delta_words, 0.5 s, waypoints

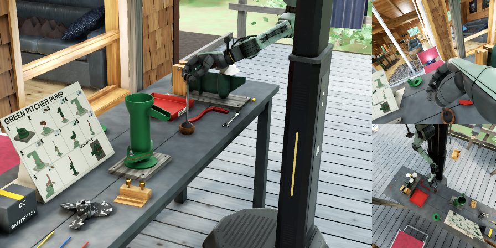R 20 743 2283, -67 57 -47, -57 0 82, 21, tips 20 36 148, 30 76 149, 8 76 150, -14 49 72. Base. Camera 1761, 0 38 92, 100 -1 0

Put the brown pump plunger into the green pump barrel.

R right 9 up 8 near 29 ccw 7 close 15t503530488i498484495m499483493r500501496 B500500500
